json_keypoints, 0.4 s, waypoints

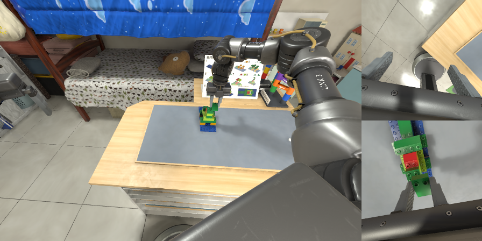R 569 -456 172, 0 0 -100, -48 -88 0, 30. L 592 259 360, 0 0 -100, 0 -100 0, 110. Base. Head -26 46. Camera 123 -35 649, 63 -30 -72, -44 -90 0
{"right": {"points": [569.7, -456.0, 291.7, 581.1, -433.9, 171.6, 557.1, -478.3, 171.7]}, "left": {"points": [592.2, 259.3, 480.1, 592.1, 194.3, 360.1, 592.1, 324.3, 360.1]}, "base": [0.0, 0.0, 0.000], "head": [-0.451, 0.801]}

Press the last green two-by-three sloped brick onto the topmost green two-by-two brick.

{"right": {"points": [581.7, -442.5, 283.4, 590.7, -425.6, 163.4, 572.5, -459.4, 163.4]}, "left": {"points": [591.8, 259.0, 480.4, 591.6, 194.0, 360.4, 591.7, 324.0, 360.3]}, "base": [0.0, 0.0, -0.001]}
